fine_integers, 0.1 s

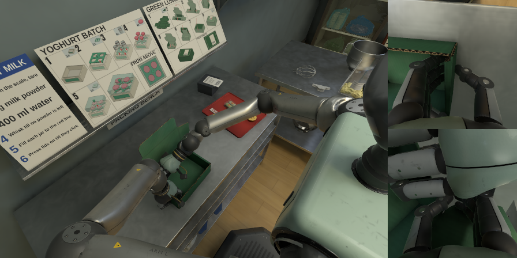R 568 141 101, 16 87 -47, 8 46 88, 1, tips 0 -7 143, 23 11 146, 0 12 147, -23 11 147. L 491 128 34, 0 -15 -99, 1 99 -15, 7, tips 0 12 142, 23 -13 146, 0 -13 145, -23 -12 145. Base. Camera 174 314 886, 44 -49 -76, -77 -63 -4
56766,14124,10098,2287,25989,15635,72,0,-690,14266,2303,1124,14641,0,1152,14698,-2303,1120,14692,49125,12832,3371,-198,-31291,2401,676,0,1175,14191,2303,-1304,14553,0,-1271,14531,-2303,-1221,14529,0,0,0

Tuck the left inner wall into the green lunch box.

56629,13723,8226,2328,26070,15559,734,0,-1390,14566,2303,1125,14706,0,1141,14702,-2303,1129,14699,49196,12774,3183,-228,-31277,2476,0,0,993,14234,2303,-704,14253,0,-681,14333,-2303,-731,14336,3,-2,1
